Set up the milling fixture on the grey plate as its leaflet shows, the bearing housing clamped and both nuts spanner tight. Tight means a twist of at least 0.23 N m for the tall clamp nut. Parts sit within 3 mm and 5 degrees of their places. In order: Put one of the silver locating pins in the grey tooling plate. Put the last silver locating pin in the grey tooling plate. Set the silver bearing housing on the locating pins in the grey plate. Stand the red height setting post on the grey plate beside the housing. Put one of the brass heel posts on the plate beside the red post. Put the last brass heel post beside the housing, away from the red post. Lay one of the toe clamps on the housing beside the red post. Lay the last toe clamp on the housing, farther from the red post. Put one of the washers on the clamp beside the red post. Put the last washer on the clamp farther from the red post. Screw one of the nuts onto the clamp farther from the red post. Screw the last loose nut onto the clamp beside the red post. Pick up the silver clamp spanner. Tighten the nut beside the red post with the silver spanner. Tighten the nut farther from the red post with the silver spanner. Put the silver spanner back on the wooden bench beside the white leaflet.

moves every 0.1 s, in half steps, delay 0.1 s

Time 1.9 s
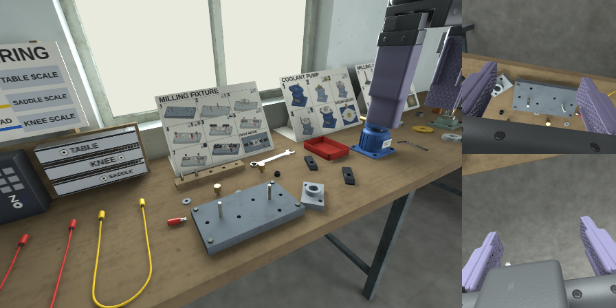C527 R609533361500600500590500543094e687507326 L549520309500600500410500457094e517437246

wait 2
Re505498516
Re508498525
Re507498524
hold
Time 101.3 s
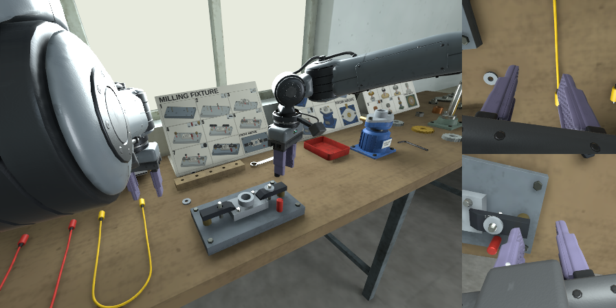C527 R535580382499600499570501572040e604502332 L444583363500600500401500489047e469509280

R574496559502522499500 L557536557500522500500
R575496560502522499500 L549532552502520499500
R575496560502522499500 L539524539502516499500
R575498556502522499500 L527516526502510499500
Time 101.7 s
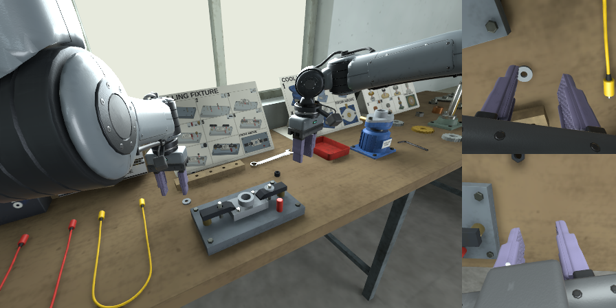C527 R551579395499600500581501559040e594503323 L456591375500600500400500505047e467510290

R571498553499520498500 L512508512500504500500
R563496551499518498500
R547496540502514499500e468512524 L498500501
R534498526502510499500e487508522
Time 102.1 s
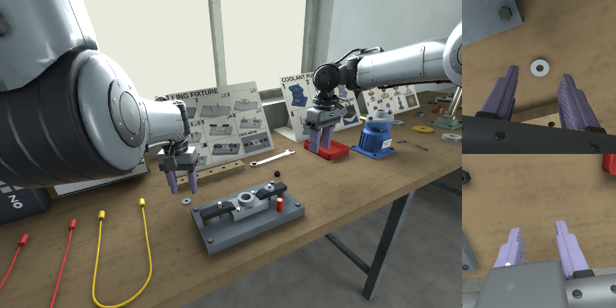C527 R566578407499600500589501546040e581506325 L458592377500600500400500508047e467511292

R519498512 L502500499
hold
R498500501
hold
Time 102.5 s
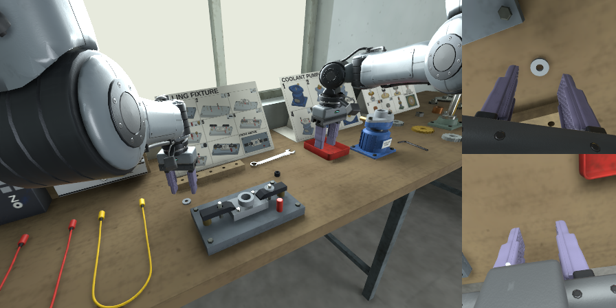C527 R569578409499600500590501543040e581507327 L458592377500600500400500508047e467511292

hold
hold
L500522500
L498544501
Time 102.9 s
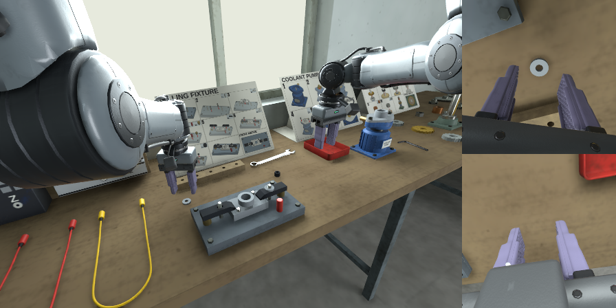C527 R569578409499600500590500543040e581507327 L458593377500600500400500508047e467511292

L501546502
L501536502
L499520498
L500506500
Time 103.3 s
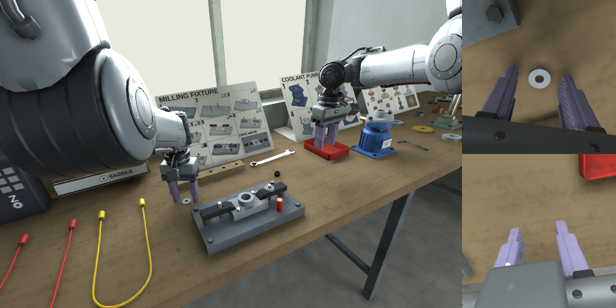C527 R569578409500600500590500543040e581507327 L458602377500600500400500508047e469511296

hold
L501500502502500499460
L500500500502500499460
L499500498500500500460
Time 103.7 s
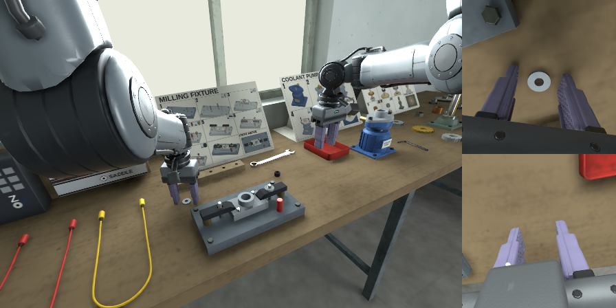C527 R569578409499600500590500543040e581507327 L458602377500600500400500508047e469511295

L500500500
L500500500500500500460
L500500500500500500472
hold
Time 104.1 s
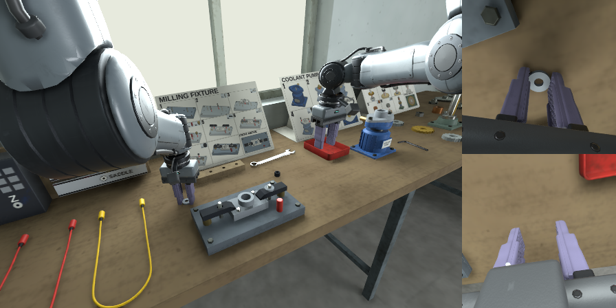C527 R569578409499600500590500543040e581507327 L458602377500600500400500508024e469511295

hold
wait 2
L500474500
L502448499
L508428493
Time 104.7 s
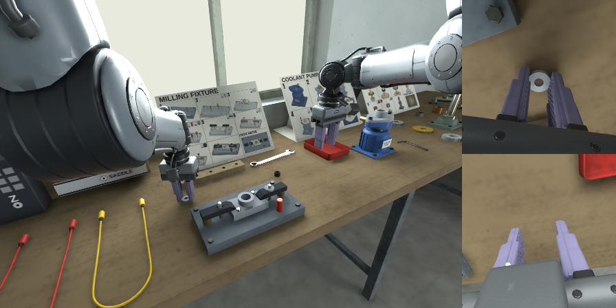C527 R569578409499600500590500543040e581507327 L458598377500600501400500508024e469511294

L518420483
L540438465
L559466447
L570484438
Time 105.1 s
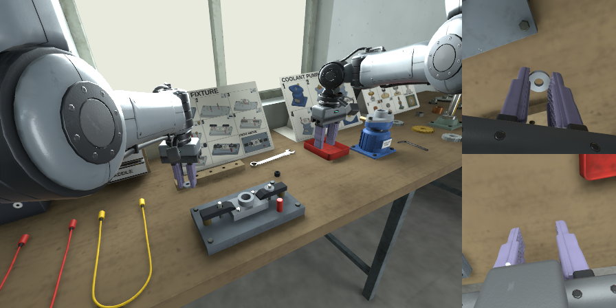C527 R569578409499600500590500543040e581507327 L467583370500600501400500508024e464509282

L572492437
R500500500 L568496439
L563498445
L547498458
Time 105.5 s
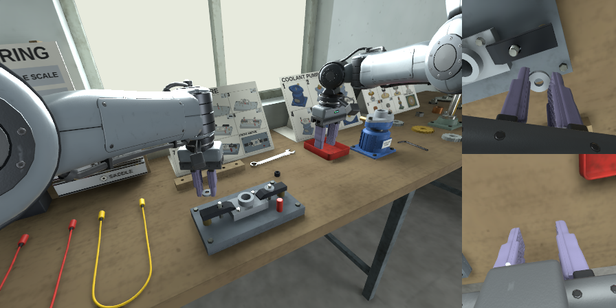C527 R569578409499600500590500543040e581507327 L480582358500600500400500508024e459507275

L532498472
L517498485
hold
hold
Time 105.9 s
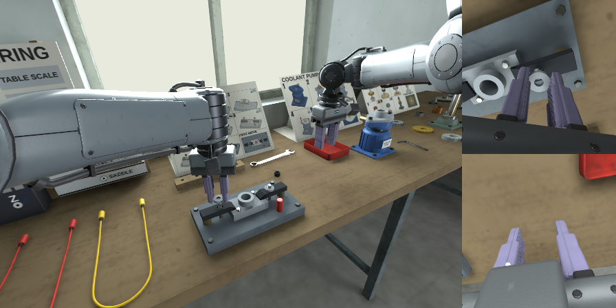C527 R569578409499600500590500543040e581507327 L486582353500600500400500508024e455506272

hold
hold
L500502500
L501508502
L501510502e510502506
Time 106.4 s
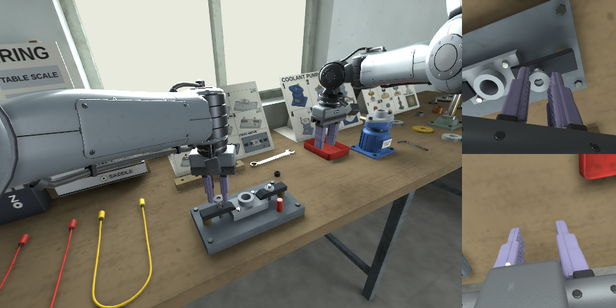C527 R569578409499600500590500543040e581507327 L486582353500600500400500508024e456506272

L501512502e509502504
L500512500501500502500e508500502
L500510500
L502510499
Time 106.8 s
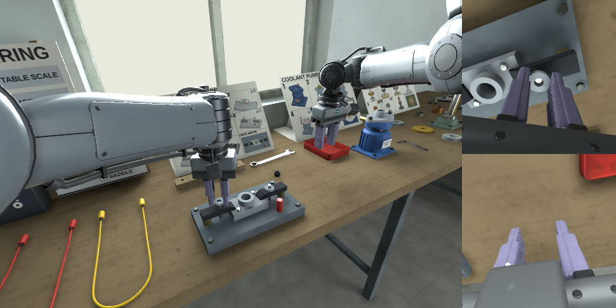C527 R569578409499600500590500543040e581507327 L486584353500600501400499508024e457507273

L500512500
L500512500
L500512500
L500510500
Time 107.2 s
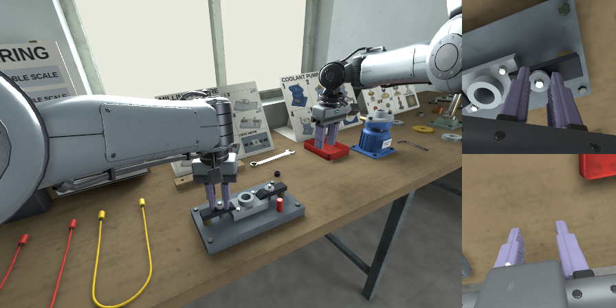C527 R569578409500600500590500543040e581507327 L486588353499600501400499508024e460507273

L500506500
L500500500
hold
hold
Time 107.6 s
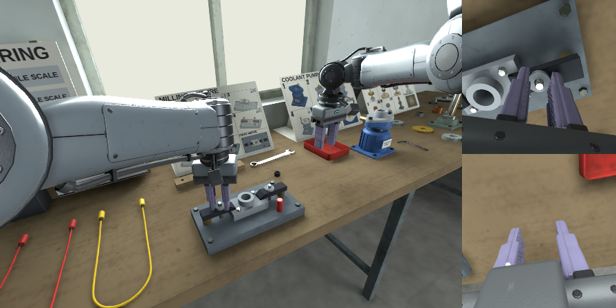C527 R569578409499600500590500543040e581507327 L486588353499600501400499508024e460507273

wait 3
L498500501500500500515
L498500501500500500512
hold
hold
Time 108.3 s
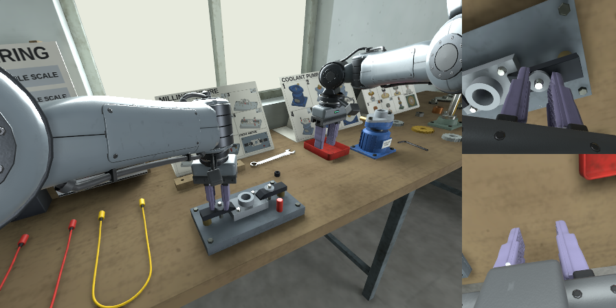C527 R569578409499600500590500543040e581507327 L486588353499600501400499508036e460507273

hold
hold
L500486500
L501464502
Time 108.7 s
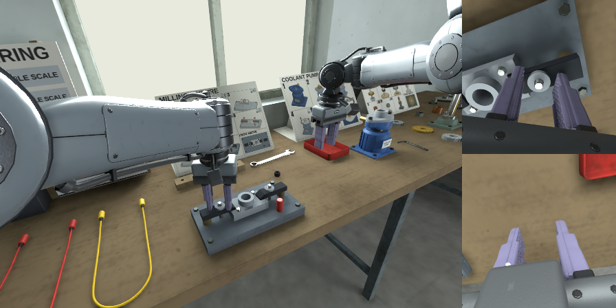C527 R569578409499600500590500543040e581507327 L486587353499600501400499508036e460507273

L490458522500496500503
L472472556498488501500
L463486580499482498500
L461494588499480498500
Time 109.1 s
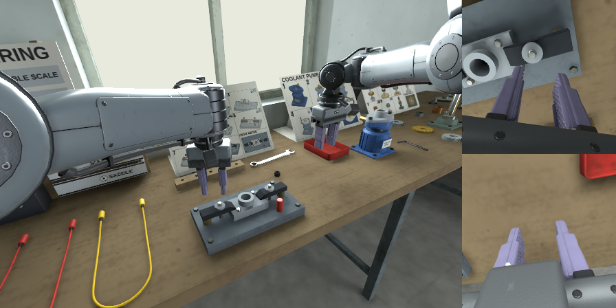C527 R569578409499600500590500543040e581507327 L482580361499600500400499502036e456508277

L461498583500480500500
L457496588501480502500
L459498587500480500500
L459498587500480500500
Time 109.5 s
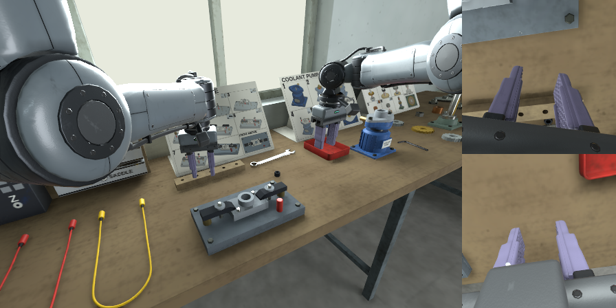C527 R569578409500600500590500543040e581507327 L472579383500600500401500484039e464511296

L460498586500480500500
L459496587500480500500
L459496584500480500500
L462498581501482502500
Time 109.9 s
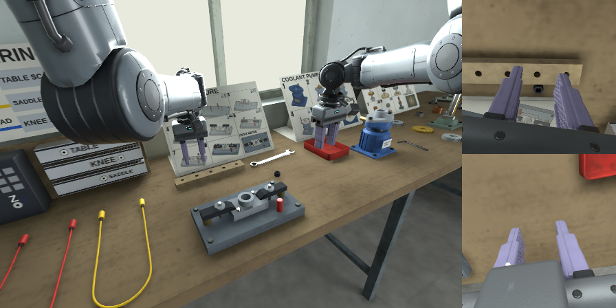C527 R569578409500600500590500543040e581507327 L463579402500600499405500469039e466510315

L470498567501484502500
L477498548500488500500
L486500527502494499500
L494500510
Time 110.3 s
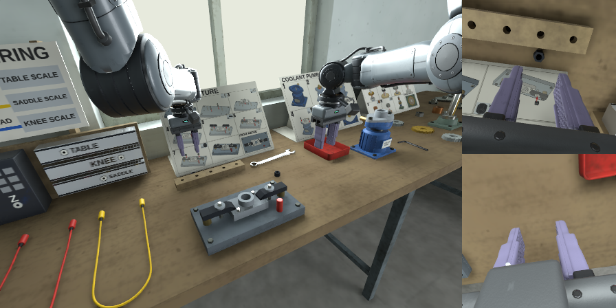C527 R569578409500600501590500543040e581507327 L457579413500600500408500461039e466506327

hold
hold
hold
R500504500e500504500 L500504500
R500518500e500518500 L500518500e502516503
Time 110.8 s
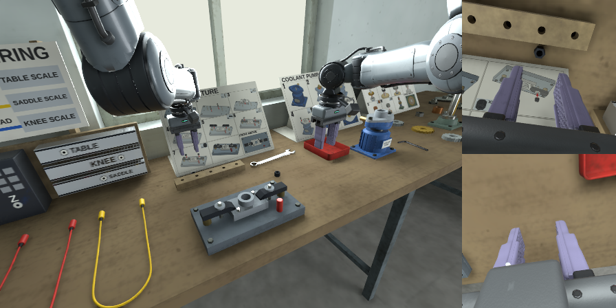C527 R569578409499600500590500543040e581507327 L457579414500600500408500461039e466507327

R500534500e502534499 L500534500e502532503
R500544500e503542501 L500542500e499540503
R499542498e502542499 L499542498e498542501
R500534500e493538500 L500534500e497538499
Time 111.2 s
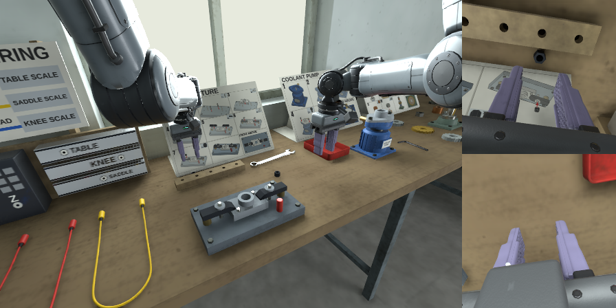C527 R569585409500600500590500543040e582513327 L457585414500600500408500461039e467512328

R500518500e493524500 L500518500e497524499
hold
hold
hold
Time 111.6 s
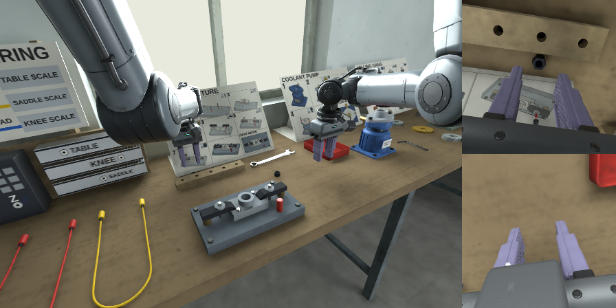C527 R569589409499600500590500543040e581518327 L457590414500600500408500461039e466518327

hold
hold
hold
Le490502494
hold
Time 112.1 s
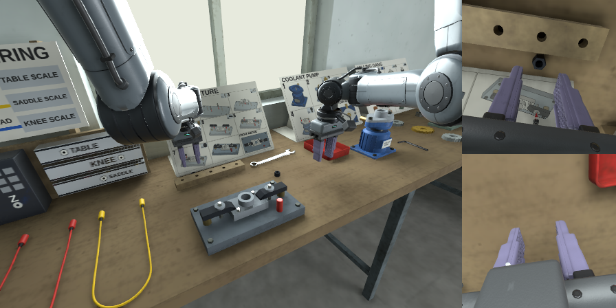C527 R569589409499600500590500543040e581518327 L457590414500600500408500461039e466518327

Le486504492
L500508500
L501522497e493500500
L504534500500500500500e498498504
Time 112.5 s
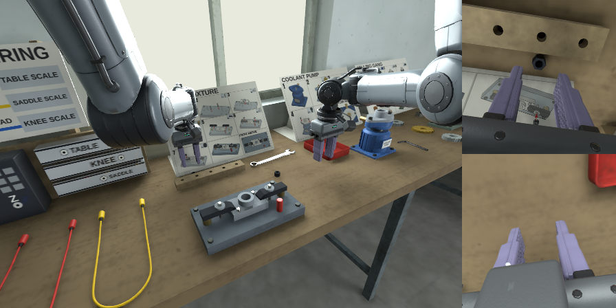C527 R569589409499600500590500543040e581518327 L457591414500600500408500461039e464518326

L500540500
L500538500
L502532499
L502524499
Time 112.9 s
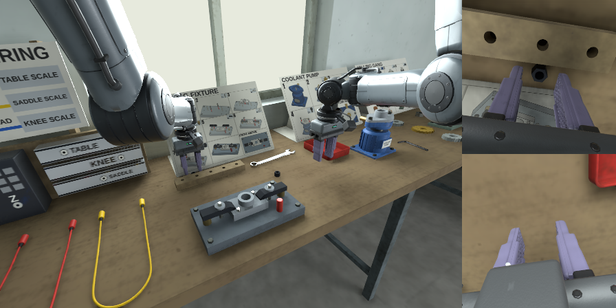C527 R569589409499600500590500543040e581518327 L458600413500600500408500461039e464518328

hold
hold
L498500501500500500461
L500500500
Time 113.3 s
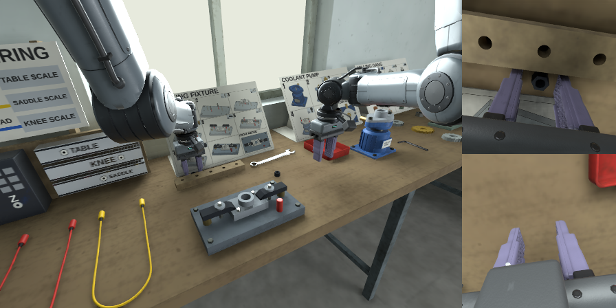C527 R569589409499600500590500543040e581518327 L458602413500600500408500461039e464517328

hold
hold
hold
hold
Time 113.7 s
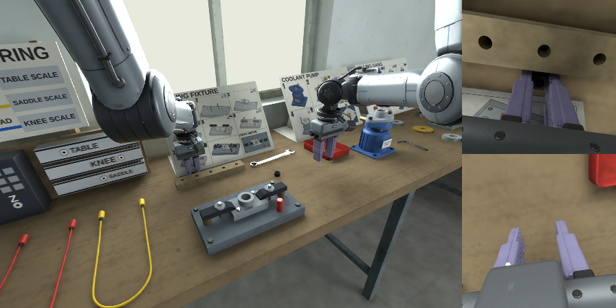C527 R569589409499600500590500543040e581518327 L458602413500600500408500461018e464517328

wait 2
L498474501
L500446496500502500500
L509432476500506500500
L521434453500512500500
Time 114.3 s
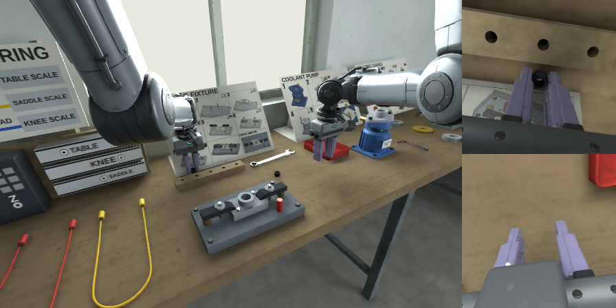C527 R569589409499600500590500543040e581518327 L458594413500600500408500462018e463519323

L533456430498516501500
L543478415498520501500
L546490408500522500500
L545492406499522498500
